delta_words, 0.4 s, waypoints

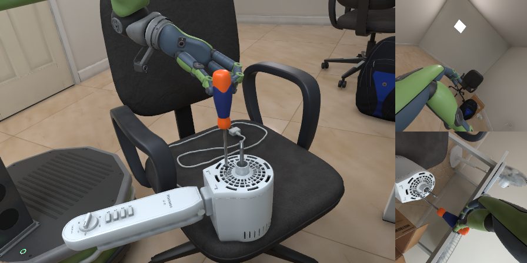R -4 207 503, 23 18 -96, 93 26 28, 21, tips 27 49 144, 23 87 145, 6 83 147. L -294 -27 1281, 96 27 -11, -15 12 -98, 118, tips 15 27 141, 23 -110 144, 6 -110 144. Camera 987, -5 52 86, 100 10 0

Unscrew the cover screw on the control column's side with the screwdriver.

R down 6 away 10 cw 18 close 15t501536488i500478497m500485496 L right 0 tipaway 0
